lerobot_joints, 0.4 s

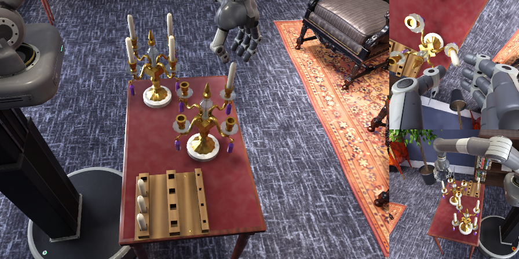R joints -40 51 -67 91 -104 -82 145, 669 -12 391, 7 3 -100, 92 38 8, 31, tips 0 -28 176, 30 26 178, 0 26 178, -30 25 178. Torso joints 969. Base. Camera 421 -699 917, 12 62 -78, 98 -17 2
{"j1.pos": -40.4, "j2.pos": 50.5, "j3.pos": -66.6, "j4.pos": 90.5, "j5.pos": -104.4, "j6.pos": -82.2, "j7.pos": 145.3, "grip.pos": 20, "thumb_x.pos": 0.0, "thumb_y.pos": -28.3, "thumb_z.pos": 175.6, "index_x.pos": 30.3, "index_y.pos": 25.8, "index_z.pos": 178.3, "middle_x.pos": 0.0, "middle_y.pos": 25.8, "middle_z.pos": 177.7, "ring_x.pos": -30.3, "ring_y.pos": 25.4, "ring_z.pos": 178.0, "t1.pos": 969.5, "forward.pos": 0.0, "left.pos": 0.0, "turn_left.pos": 0.0}

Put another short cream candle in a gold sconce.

{"j1.pos": -43.8, "j2.pos": 45.2, "j3.pos": -72.4, "j4.pos": 104.6, "j5.pos": -107.0, "j6.pos": -77.9, "j7.pos": 133.5, "grip.pos": 20, "thumb_x.pos": 0.0, "thumb_y.pos": -29.3, "thumb_z.pos": 175.5, "index_x.pos": 30.3, "index_y.pos": 26.3, "index_z.pos": 178.4, "middle_x.pos": 0.0, "middle_y.pos": 25.4, "middle_z.pos": 177.7, "ring_x.pos": -30.3, "ring_y.pos": 25.7, "ring_z.pos": 178.2, "t1.pos": 969.4, "forward.pos": 0.2, "left.pos": 0.0, "turn_left.pos": 0.0}
